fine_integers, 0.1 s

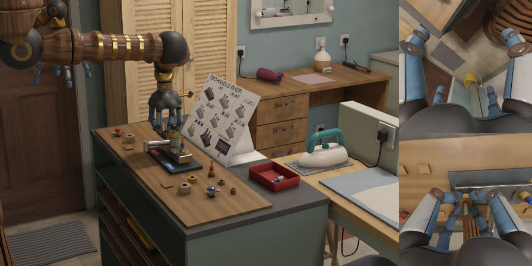R 659 132 105, 0 0 -100, -73 -68 0, 27, tips 0 -23 178, 24 1 179, 0 24 178, -23 1 178. L 342 486 283, 0 0 -100, 0 -100 0, 195, tips 0 110 179, 110 0 179, 0 -110 179, -110 0 179. Base. Camera -133 -1830 884, 41 85 -35, 90 -43 -1
65882,13248,10536,-28793,12507,-39,2730,0,-2253,17791,2365,79,17890,19,2437,17846,-2290,96,17809,34230,48613,28305,31399,6,-33,19540,0,10975,17883,10983,0,17879,-2,-10981,17880,-10981,0,17880,0,0,0

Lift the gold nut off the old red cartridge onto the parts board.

65828,13246,11022,-28994,12126,38,1251,100,-1319,17352,843,73,17125,-93,1268,17267,-775,-79,17000,34262,48701,28260,31388,8,-44,19540,0,10974,17883,10983,0,17879,-2,-10981,17880,-10981,0,17880,0,7,-6
